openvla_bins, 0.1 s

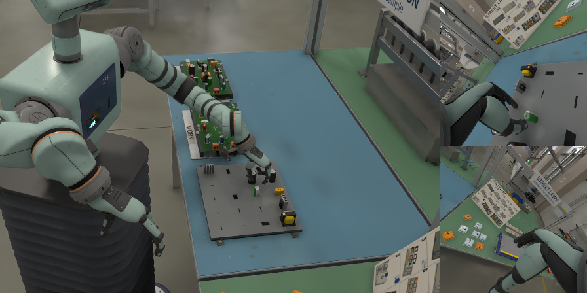R -147 155 816, -4 80 60, 96 19 -19, 81, tips 13 -10 103, 18 89 104, 3 90 105. L 115 102 1504, -5 80 60, -95 -21 21, 16, tips 13 -19 105, 13 -59 106, 5 -37 62. Base. Camera 1040, 4 -80 -60

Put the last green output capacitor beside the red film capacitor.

128 128 128 128 128 128 255 128 128 128 128 128 128 128 128 128 128 129 129 128 128 128 50 128 128 128 128 128 128 128 128 128 128 128 128
